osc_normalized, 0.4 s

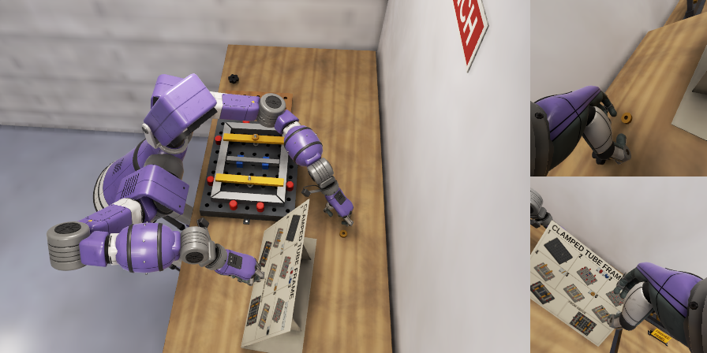R 350 -379 327, 0 0 -100, 100 0 0, 40, tips 15 19 124, 24 75 126, 7 75 126, -10 41 66. L 627 -29 53, -1 0 -100, -83 56 1, 24, tips 17 -20 107, 16 -74 108, 6 -44 74, -10 -40 66. Base. Camera 486 -875 1529, -7 56 -82, 100 9 -2

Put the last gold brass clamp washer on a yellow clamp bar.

[0.000, 0.000, 0.000, 0.000, 0.000, 0.000, 0.16, 0.000, 0.000, 0.000, 0.000, 0.000, 0.000, 0.000, 0.000, 0.000, 0.000, 0.000, 0.000, 0.138, -0.148, -0.176, -0.005, 0.001, 0.084, 0.52, 0.000, 0.000, 0.000, 0.000, 0.000, 0.000, 0.000, 0.000, 0.000, 0.000, 0.000, 0.000, 0.000, 0.000, 0.000]
